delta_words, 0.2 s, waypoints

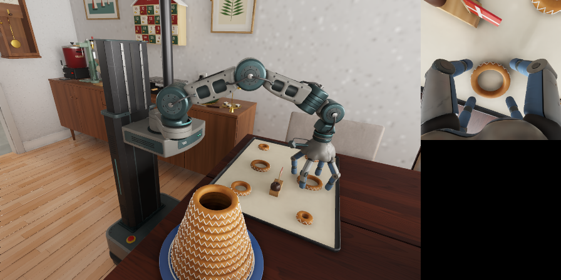R 396 449 673, 0 100 0, 74 0 67, 107, tips 0 -62 158, 64 0 158, 0 64 158, -64 0 158. Base. Camera 478, 2 41 91, 100 -4 0

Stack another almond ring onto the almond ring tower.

R down 6 tipaway 0 close 20t500512500i489500500m500489500r511500500 B500500500
